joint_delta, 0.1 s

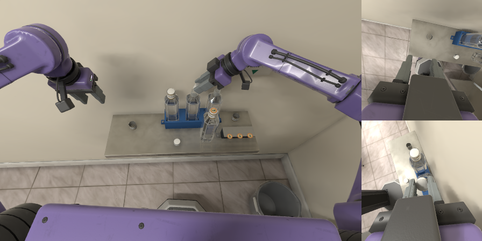R joints 91 44 89 97 -48 -66 -19, 539 -42 264, 7 64 -77, 99 -12 0, 29. L joints 118 78 77 127 -51 -110 89, 433 294 302, 21 1 -98, 9 -100 0, 44. Torso joints 785. Base. Head 3 59. Camera 119 3 706, 52 3 -85, 5 -100 0

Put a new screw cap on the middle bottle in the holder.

R492494507481515491472471 L501500500501501499501500 B500500500 E500500
